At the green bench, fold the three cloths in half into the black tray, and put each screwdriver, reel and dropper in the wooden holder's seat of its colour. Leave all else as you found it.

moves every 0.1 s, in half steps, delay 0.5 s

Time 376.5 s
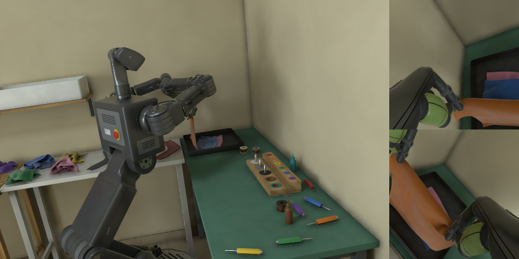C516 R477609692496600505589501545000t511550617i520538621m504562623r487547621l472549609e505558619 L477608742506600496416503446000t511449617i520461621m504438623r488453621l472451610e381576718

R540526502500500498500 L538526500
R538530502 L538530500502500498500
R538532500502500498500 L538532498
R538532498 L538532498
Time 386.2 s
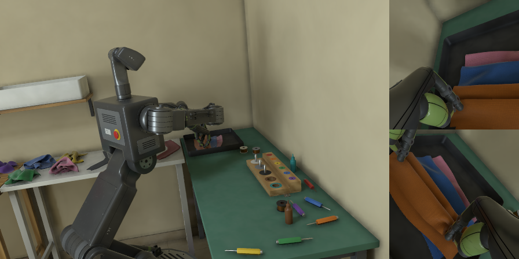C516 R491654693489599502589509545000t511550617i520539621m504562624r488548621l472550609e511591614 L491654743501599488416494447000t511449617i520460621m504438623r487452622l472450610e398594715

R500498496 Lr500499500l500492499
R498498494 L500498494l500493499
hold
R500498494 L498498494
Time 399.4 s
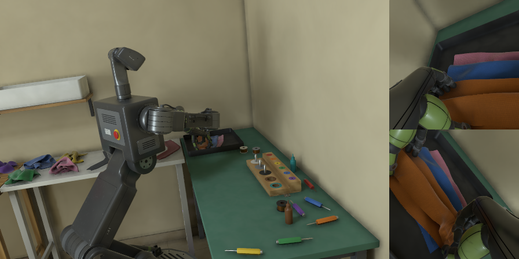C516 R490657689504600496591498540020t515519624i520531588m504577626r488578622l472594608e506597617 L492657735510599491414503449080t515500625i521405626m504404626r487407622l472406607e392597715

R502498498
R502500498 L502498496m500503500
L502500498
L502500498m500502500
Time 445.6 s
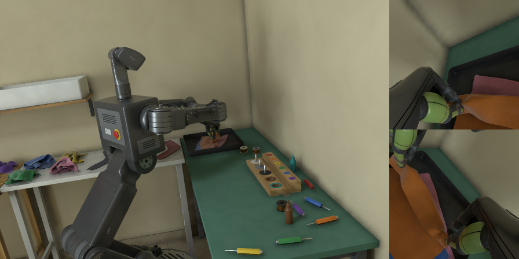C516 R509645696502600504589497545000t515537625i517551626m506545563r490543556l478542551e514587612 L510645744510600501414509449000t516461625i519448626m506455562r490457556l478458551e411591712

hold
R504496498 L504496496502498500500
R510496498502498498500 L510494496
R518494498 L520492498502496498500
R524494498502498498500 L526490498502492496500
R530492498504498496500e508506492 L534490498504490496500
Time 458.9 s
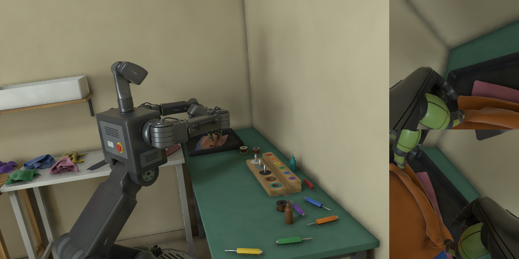C516 R511646695503600505589495545010t515529624i515565625m507543574r490540566l479539560e517595610 L514646744512599504417512445010t515471624i515436626m506457574r490460566l479460559e414600712

hold
hold
R502500496 L502500498500498502500
R506502496500500502500 L506502500498498502500
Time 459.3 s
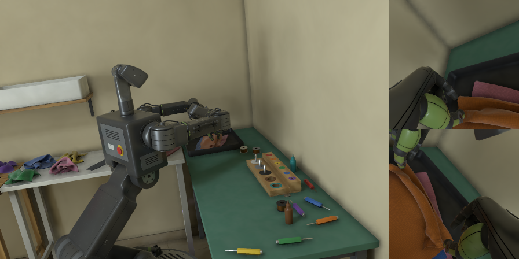C516 R511646695503600505589495545010t515529624i515565625m507543574r490540566l479539560e517597610 L515646744512599504417512445010t515471624i515436626m506457574r490460566l479460559e414601712

R512506496498500504500 L514506504496496504500
R516510496498500506500 L520510508494492508500
R520514494496500508500 L524514508494490510500
R522516494496500508500 L524518508494490510500
R518516496498500506500 L520520508494492508500
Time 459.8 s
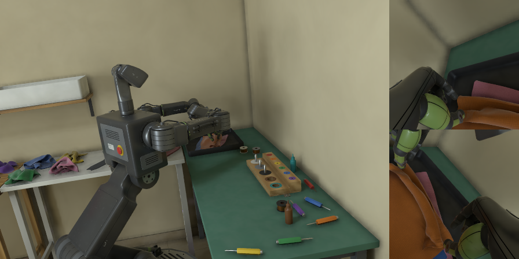C516 R511647695502600505589496545010t515529624i515565625m507543574r490540566l479539559e517597610 L515647744511599503418511444010t515471624i515436626m506457574r490460566l479460559e415601712

R514520496498500506500 L514522506496494506500
R508520496 L508524502498496504500
R504520498 L504522500
R502514498500500500500 L500514498
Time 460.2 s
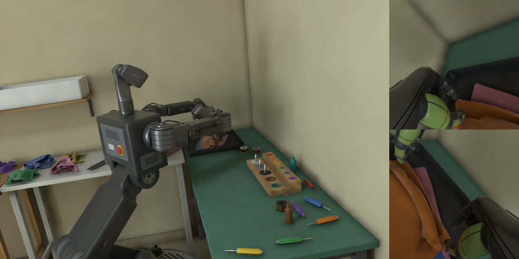C516 R515650694497600502589501545010t515529624i515565625m507543574r490540566l479539560e518598609 L519650746505600499421503439010t515471624i515436626m506457574r490460566l479460559e424601707

R500508498 L496508498
hold
hold
hold
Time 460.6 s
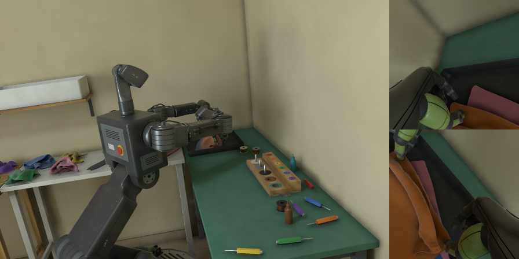C516 R518654694494600501589505545010t515529624i515565625m507543574r490540566l479539560e519600608 L523655748501600496423498436010t515471624i515436626m506457574r490460566l479460559e436601699

hold
L498500496
R498500500
R498502502 Lt500500501
R500504502 L498502498
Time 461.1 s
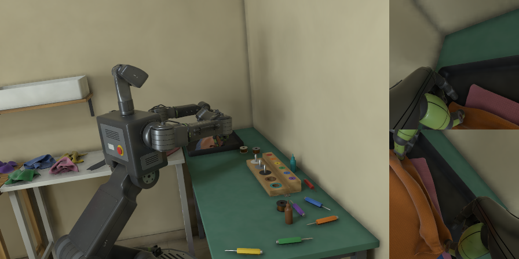C516 R518656694494600501589505545010t515529624i515565625m507543574r490540566l479539560e518602608 L523657748501600496423498436010t515471624i515436626m506457574r490460566l479460559e437603697

hold
R500500500
hold
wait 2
Lt499500500
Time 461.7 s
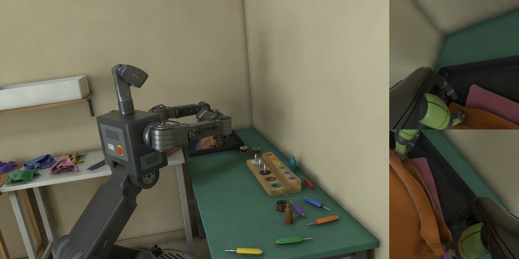C516 R518657694494600501589505545010t515529624i515565625m507543574r490540566l479539560e518602608 L523657748501600496423498436010t515471625i515436626m506457574r490460566l479460559e437602697

hold
R498498500
Lt499500499
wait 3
R498498498t500504500i500496500 L496502496t500496500i501506500
R496498496
R494498496i500495500 L494502496i501506500
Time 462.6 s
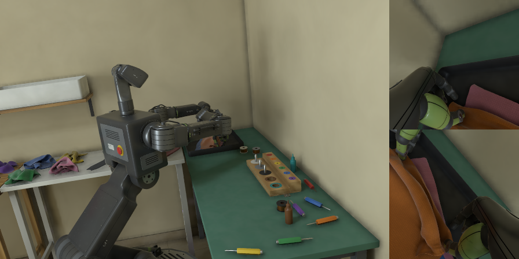C516 R518657695494600501589505545010t515529624i515565625m507543574r490540566l479539560e518602609 L523657748501600496423498436010t515471624i515436626m506457574r490460566l479460559e437602697

R496500496t500503500i500495500 L494502494t500497500i500506500
R496500496t500503500i500495500 Lt500497500i500506500
R496498496t500503500i500495500 L496502496t500497500i501506499
Rt500503500i501495500 Lt500497501i501506499
Rt500503501i501495500 Lt500496500i501505499
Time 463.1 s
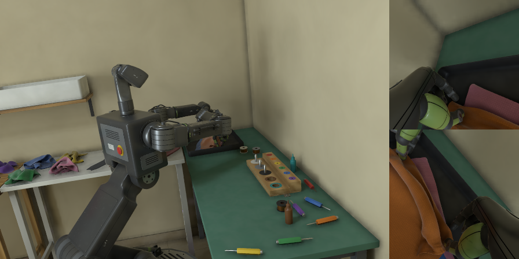C516 R517657694494600501589505545006t515532624i515562625m507543574r490540566l479539560e518602609 L523657747501600496423498436005t515469624i516440626m506457574r490460566l479460559e437603698

Rt500503500i501495499 Lt500495500
Rt500505500i501494498 Lt500494500i500504499
Rt500506500 Lt500495499
Lt501486495i502513495m500500498r500500498l500500498
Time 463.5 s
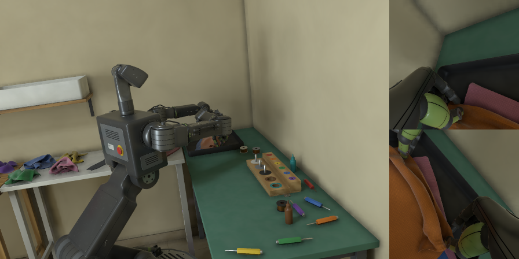C516 R516657694494600501589505545000t515535624i516556626m507543574r490540566l479539560e518602609 L522657747501600496423498436000t515466624i516447626m506457574r490460566l479460559e435603699

Rt501506498 Lt502479492i504520491m500500497r500500497
Rt502514495i502487496m500500498r500501498l500501498 Lt502477491i504522490m500500497r500500497l501500497
Rt502521492i503480492m500500497r500500497l501500497 Lm500500497r500500497
Rt503523490i504478490m500500497r500500497l501500497 Lm500500497r500500497l501499498
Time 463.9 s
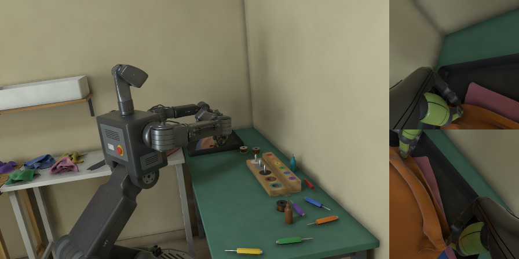C516 R516657694494600501589505545000t515537625i517552626m507543574r490540566l479539560e518602609 L522657747501600496423498436000t515464625i517449625m506457574r490460566l479460559e435603699

Rt502524490m500500497r500500497l501500497 Lm500500497r500500497l500500498
Rm500500497r500500497 Lm500500497r500500497l500500498
Rm500500497r500500497l500500498 Lm500500497l500500498
Rm500500497r500500497l500500498 Lm500500497r500499498l500499498
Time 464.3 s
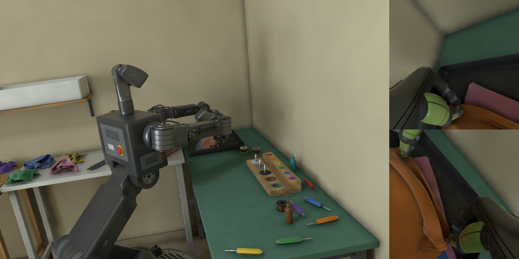C516 R516657694494600501589505545000t515539625i517552626m507543574r490540566l479539559e518602609 L522657747501600496423498436000t515464625i517450625m506456571r490460563l479460557e435603699

Rm500500497l500501498 Lm500500497l500499498
Rm500500497r500501497l500501498 Lm500499498r500499498
R498496498m500500497 L498500496m500499498r499499499l500499499
R498494498l500501499 L496498496r499499499l500499499
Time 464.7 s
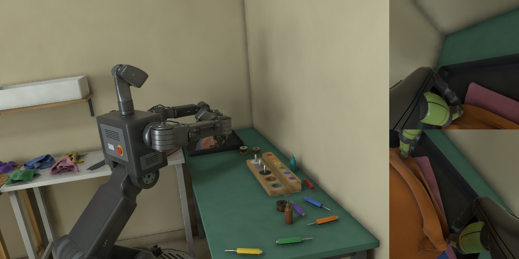C516 R516657694494600501589505545000t514539625i517552626m507544570r490540562l479539555e518602609 L522657747501600496423498436000t515464625i517450625m506456568r490460560l479460554e435603699

R498490498m500501498r499501499l500501499 L496494496502500498500r500499499
R498486496500500498500 L494488496502502496500r500498499
R496482496m500501499r500501499l500501499 L494482496502502496500
R496480496502500498500r500502499 L494480494504502496500
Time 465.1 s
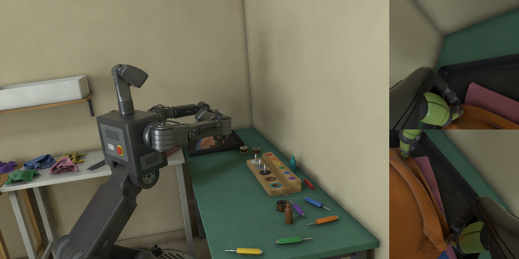C516 R516657694494600501589505545000t514539625i517552626m507544566r490540558l479540553e518602609 L522657747501600496423498436000t515464625i517450625m506456564r491459557l479459552e435603699

R498480496502500498500 L494480492504502496500
R498480496 L494480494502502496500
R496482498500500498500 L494482496502502496500
R498486498 L494486496502502498500
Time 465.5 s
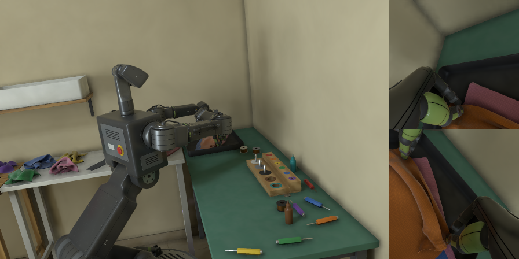C516 R516656694494600501589505545000t514539625i517552626m507544563r490541557l478541551e518601608 L521656747502600497423499437000t515464625i517450625m506455563r490458556l478458551e432603701

R498490498502500498500 L496490496
L498492496
R500496496
hold
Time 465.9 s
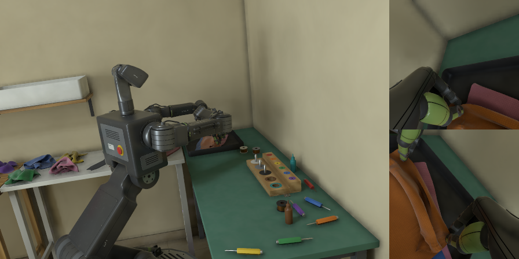C516 R515652693496600502589503545000t514539625i517552626m507545563r490543556l478542551e518599608 L520652746505600499422503438000t515464625i517450625m506455563r490457556l478458551e428602705

hold
R498492498 L498492496502500498500
R496486496 L494486496
R492476496500498498500 L490474496502502498500
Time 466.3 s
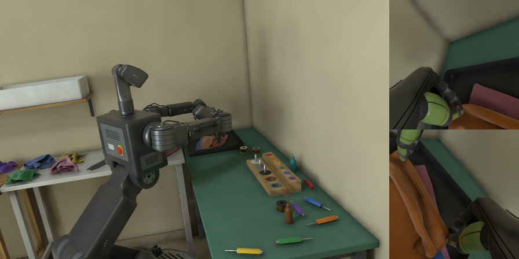C516 R515650694497600502589502545000t514539625i517552626m507545563r490543556l478542551e518598608 L520651746506600500421504439000t515464625i517450625m506455563r490457556l478458551e426601706

R490468496502500496500 L486466494
R486460496502500496500 L484458494502502498500
R486454494502500496500 L482452494502502496500
R486452494 L484450492
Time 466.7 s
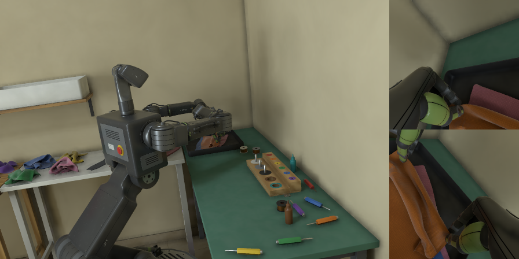C516 R515649693497600502589502545000t514539625i517552626m507545563r490543556l478542551e519598608 L520650746506600500421505439000t515464625i517450625m506455563r490457556l478458551e425601706

R490452494502500498500 L486450492502500498500
R496452492e500484500 L492450492
R500452492500500498500 L496450492
R504452492 L500448490500502500500
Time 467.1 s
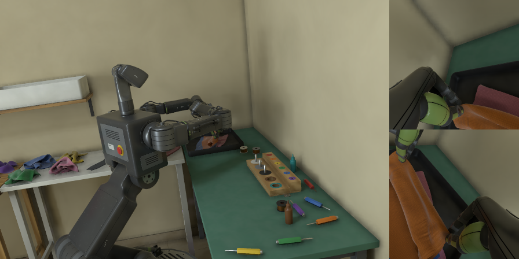C516 R513642693500600503589499545000t514539625i517552626m507545563r490543556l478542551e519595609 L517642745508600502420507440000t515464625i517450625m506455563r490457556l478458551e421598709

R504450492 L500450492
R506454492 L500452492
R506460492 L500460492
R504472494 L502470494
